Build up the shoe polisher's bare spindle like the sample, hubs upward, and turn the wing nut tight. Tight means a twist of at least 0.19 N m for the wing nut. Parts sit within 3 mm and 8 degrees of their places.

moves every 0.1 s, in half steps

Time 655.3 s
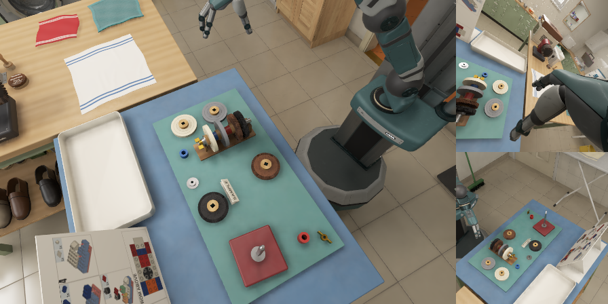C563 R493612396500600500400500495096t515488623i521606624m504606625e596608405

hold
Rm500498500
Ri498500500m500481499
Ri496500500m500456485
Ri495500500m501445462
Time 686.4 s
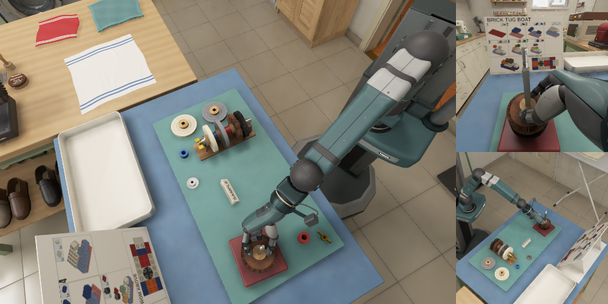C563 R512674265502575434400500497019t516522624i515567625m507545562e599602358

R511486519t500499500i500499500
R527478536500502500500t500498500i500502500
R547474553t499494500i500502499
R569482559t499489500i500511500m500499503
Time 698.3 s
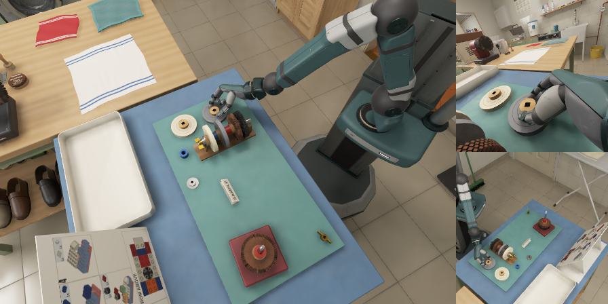C563 R478688391437559450438500579021t516519625i515566626m506544574e593599390

R496494500523484472500
R494494499530480468500i500496499m500500497
R495494497530476468500t499504499m500500497
R493494496530474472500
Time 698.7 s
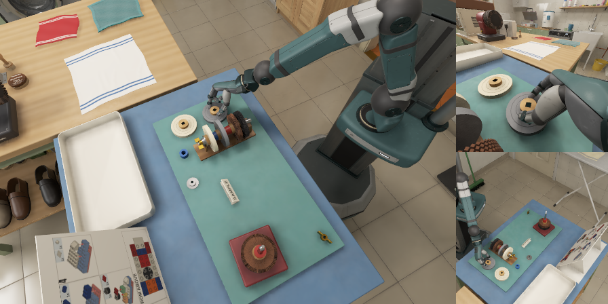C563 R477688391460581457426500568020t515519624i515566626m507544570e594598390

R495496497528474476500
R496498498522478484500
R496498498513486491500
R498500499507492495500
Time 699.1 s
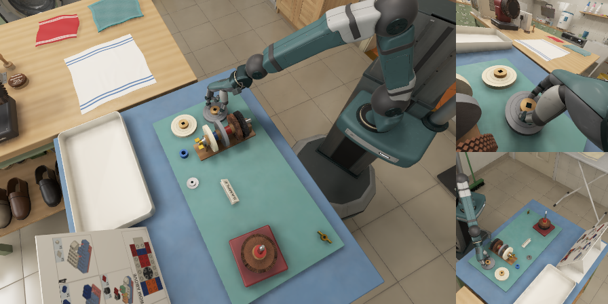C563 R477688391475590464417500556020t515519624i515566626m507544569e592599390

hold
R501500498500500500500
hold
Rm500500499
Rt501507499i501493498m500500498
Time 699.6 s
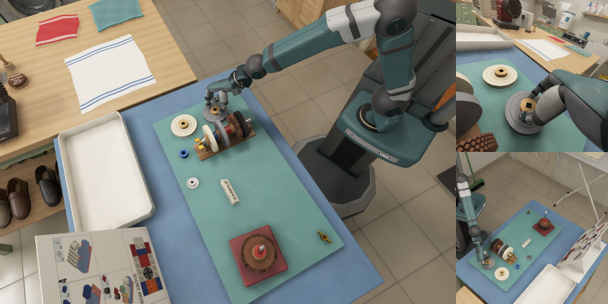C563 R477688390476590464417500556020t515519624i515566626m507544569e592599390

R500498500m500500497
R500488500t501508499i501492498m500500497
R499472497
R502444492500498500500m500501498
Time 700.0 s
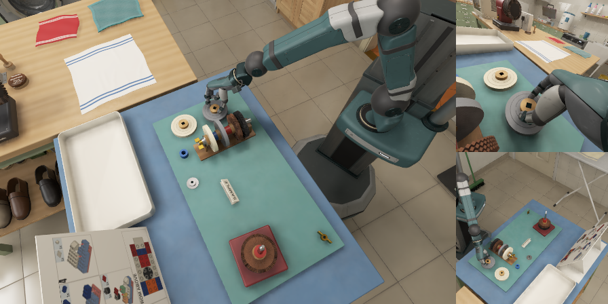C563 R477684390476590464417500556020t515519624i515565625m507544565e593599390

R504418484
R509400469500496500500
R514396455500492500500t500510499i501491498m500500499
R517400439500490500500t501512498i502489497
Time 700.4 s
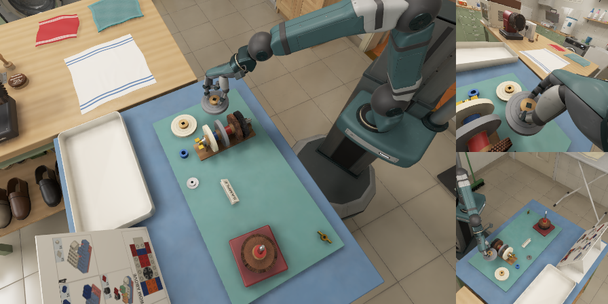C563 R479663383477590463415500552020t515520624i515565625m507545564e602595388

R519406427497488501500t501513498i502488497m500500499
R521416414499484502500t501514497i502486496
R524426404500482500500t501516497i502485495
R527438395498480499500i502484495
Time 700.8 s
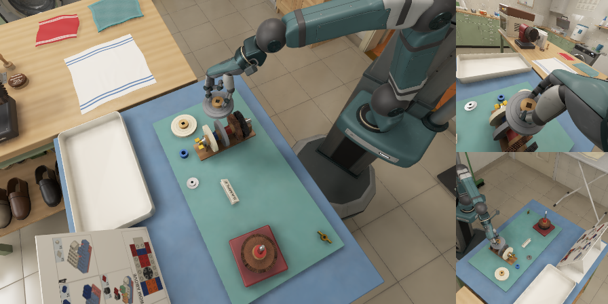C563 R484645364482590460409500541019t515520624i515565625m507545563e609593385

R529446389498480499500t501516497
R531454386497480501500
R530460383497478501500
R531468381498478499500
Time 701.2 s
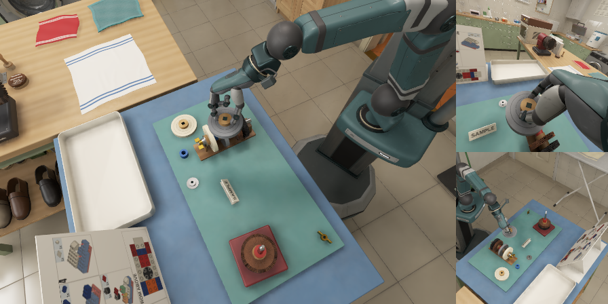C563 R491636341488589457404500527019t515520624i515565625m507545563e611592382

R532474379498478499500
R533478378497476501500
R534482376499476502500
R534488376498478499500
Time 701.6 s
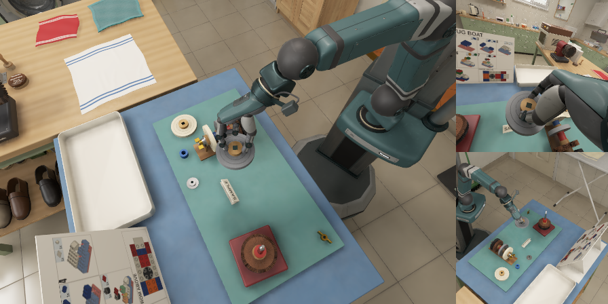C563 R498631315495589455400500510019t515520624i515565625m507545563e610593378

R534492376498478499500
R534498376497478501500
R534502376497478501500
R534506376498480499500
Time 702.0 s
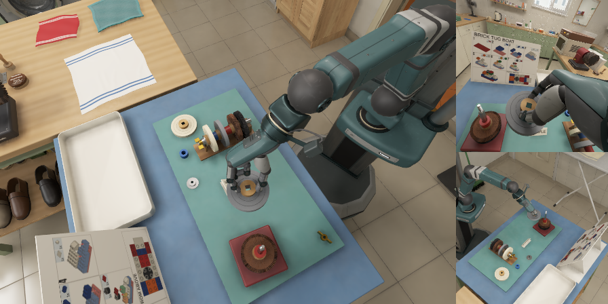C563 R505631290503589454400500494019t515520624i515565625m507545563e605596370

R534510380498482499500
R531514390497484501500
R527518406497486501500
R520516434498490499500
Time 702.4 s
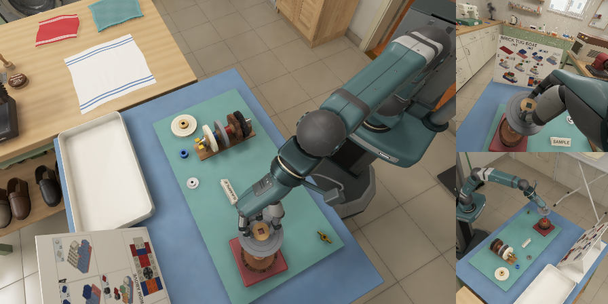C563 R511634268508589454402500482019t515520624i515565625m507545563e600600360

R514512460498494499500
R507506481
hold
hold
hold
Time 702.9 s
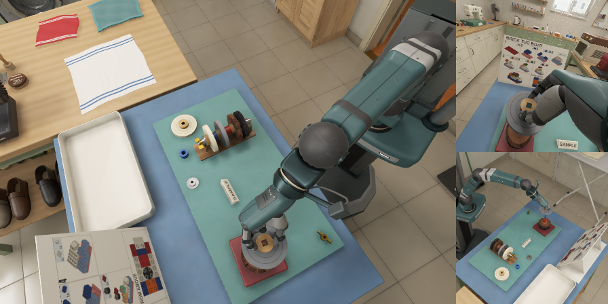C563 R512635265509588454402500481019t515520624i515565625m507545563e599602358

R499502497
R497506496
R497516496
R499526497
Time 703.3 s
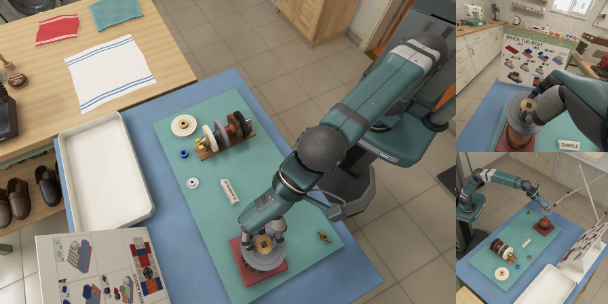C563 R512637264509588454402500481019t515520624i515565625m507545563e599602357

R501530498
R500532500
R500534500
R499536502
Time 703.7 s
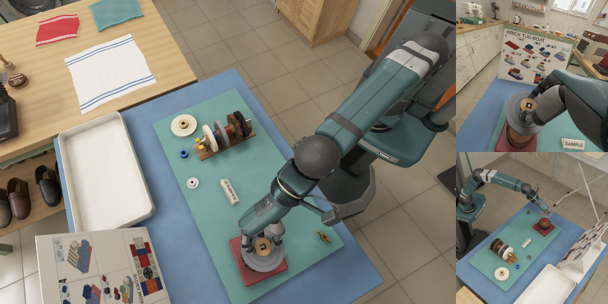C563 R512644264509588454402500481019t515520624i515565625m507545563e599602357

R499546502
R499554502
R500560500
R500556500
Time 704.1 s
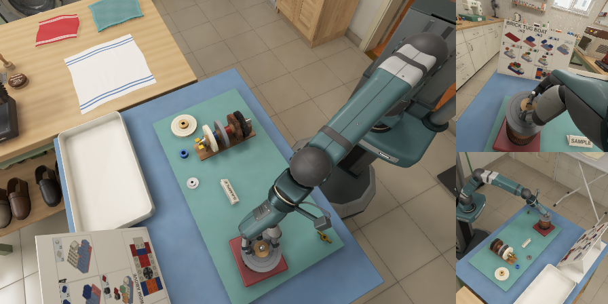C563 R512657264509588454402500481019t515520624i515565625m507545563e599602357

R500540500
R500520500
hold
R500502500
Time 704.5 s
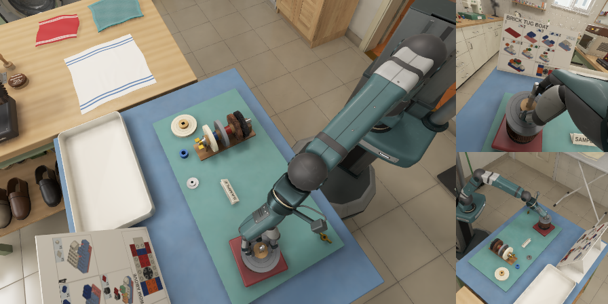C563 R512661264509588454402500481019t515520624i515565625m507545563e598603357

hold
hold
R494492508t501513498i502488497
R487482521502502501500t500504499i500496499
R472470542502506501500t500499500i500501500
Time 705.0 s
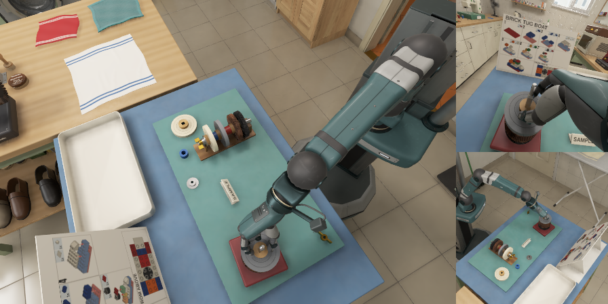C563 R511660264509588454402500481020t516519625i515564625m507545563e598602357

R456460565504510502500t498498500i500504500
R442466578508510502500t499490500i499516501m500500502
R434472586511508501500t499479500i499526500m500500504
R427480591513508502500t500479500i500529500m500498508
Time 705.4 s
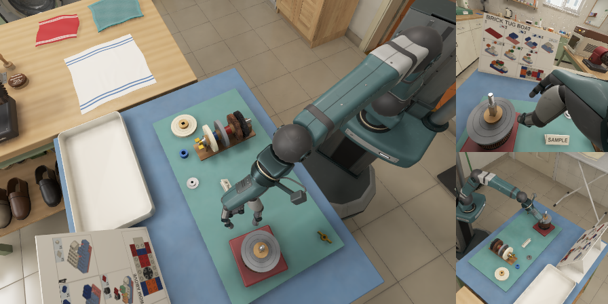C563 R499652281505591458401500488036t515510625i514578626m507545565e596601362

R423488593514506503500m500499508
R423496595515506501500
R423504595515506501500m499501503
R421510594514504503500
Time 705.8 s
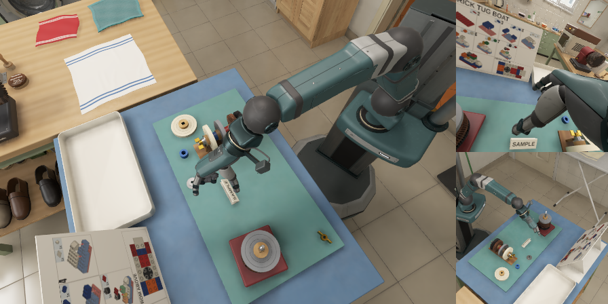C563 R483651301503595468400500492060t515495624i515598625m507544573e589604365

R422518593514504503500m500500501
R424524592513504500500
R424530592513502500500
R425538590514500503500
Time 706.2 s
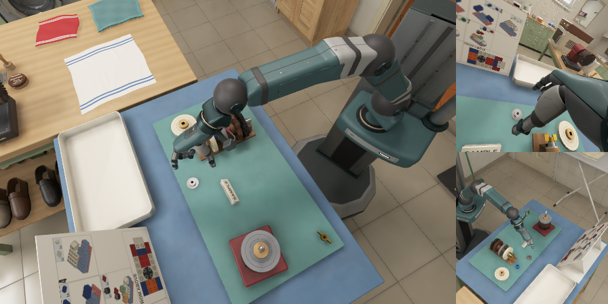C563 R469655318502597476400501494060t515495624i515598625m506544574e578611368

R427546586514498503500
R432552582514498503500
R434560577513496502500
R445564564513496502500
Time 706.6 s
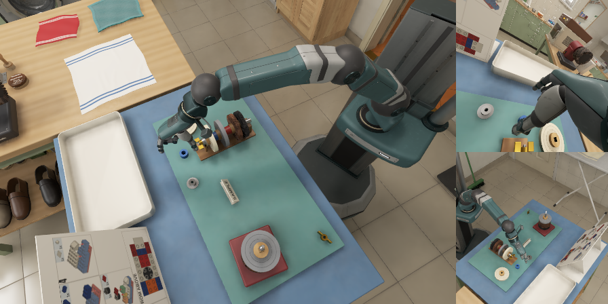C563 R452667338501599488400500492060t515495624i515598625m506544574e566621371

R457564550511496501500
R473550531
R486532518504498502500
R495514509
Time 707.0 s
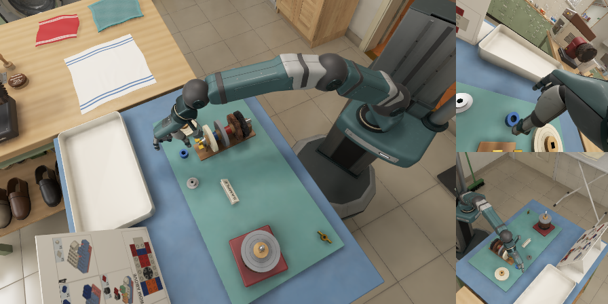C563 R446678345501600493400500490060t515495624i515598625m506544574e561628373

hold
R500500500
hold
Rt500505500i500495500
R503508499
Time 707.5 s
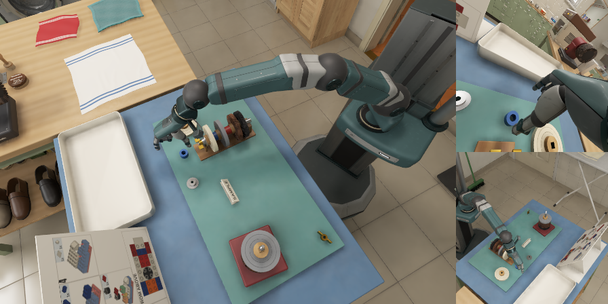C563 R445679346501600493401500490059t515496625i515597626m506544574e560628373

R505518498i500496500
R507530499t500504500i500496500
R508540497t500504500i500496500
R508540497t500504500i500496500
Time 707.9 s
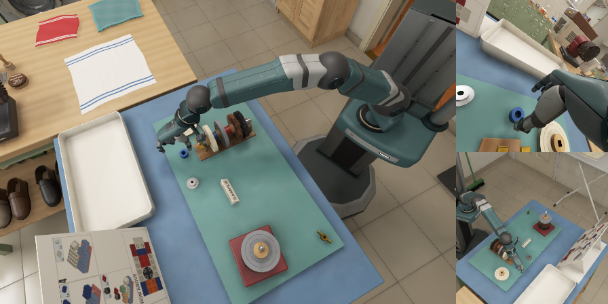C563 R447685346501600493401500490050t515502625i515590626m506544574e561627373

R505532498t500504500i500496500
R504522500500500500500t500504500i500496500
R503516499t500504500i500496500
Rt500504500i500496500
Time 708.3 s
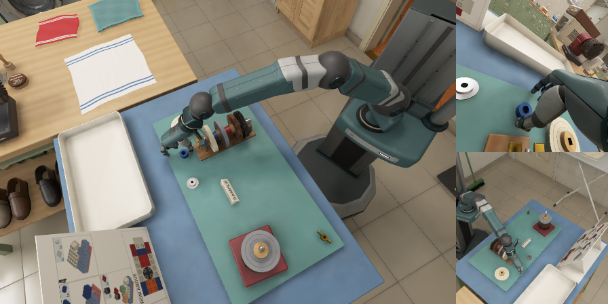C563 R448690346501600493401500489044t515506625i515586626m506544574e562626373

Rt500504500i500495500
Ri500495500
Rt500503500i500495500
Rt500503500i500495500
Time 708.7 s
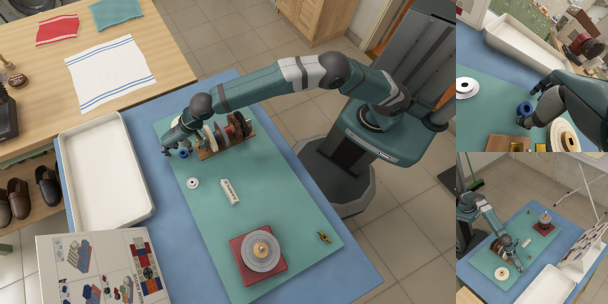C563 R448691345501600493401500489036t515510625i515580626m506544574e562626373

Rt500504500i500495500
Rt500504500i500495500
Rt500504500i500495500
Rt500504500i500494500
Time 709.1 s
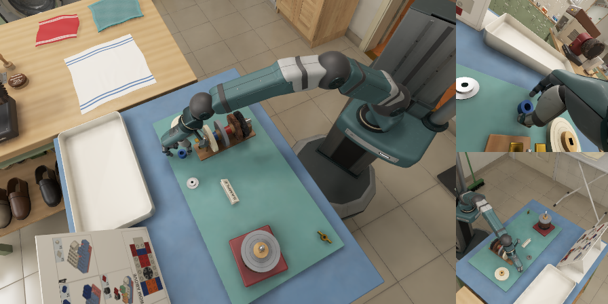C563 R448691345501600493401500489029t515515625i515574626m507544574e562626373

Rt500504500i500494500
Rt500505500i500494500
Rt500505500i500494500
Rt500505500i500494500
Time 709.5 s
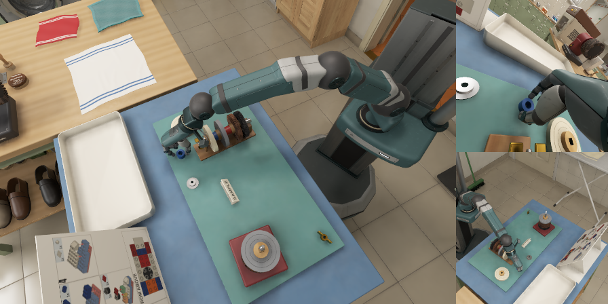C563 R448691345501600493401500489020t515520625i515567626m507544574e562626373

Rt500505500i500494500
Rt500505500i500494500
Rt500502499i500497499
Rt500505499i501494498m500500499
